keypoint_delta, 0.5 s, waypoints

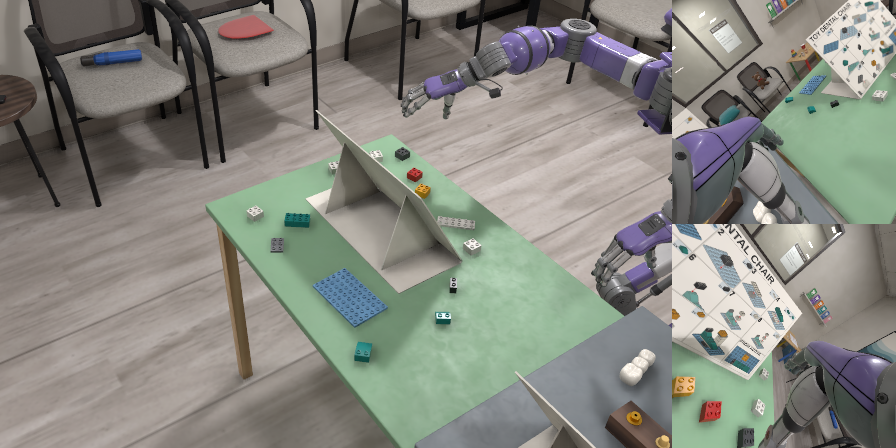R 234 1004 1623, -31 92 22, -93 -25 -25, 96, tips 15 -12 123, 21 106 124, 4 106 125, -13 107 122. L 563 979 1008, 0 100 0, 97 0 22, 96, tips 15 12 123, 21 -106 124, 4 -106 125, -12 -107 122. Base. Camera 1913, 0 65 76, 100 1 0

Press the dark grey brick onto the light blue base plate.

R508518548580490398568548497t500500500i500500500m500500500r500500500 L500500500
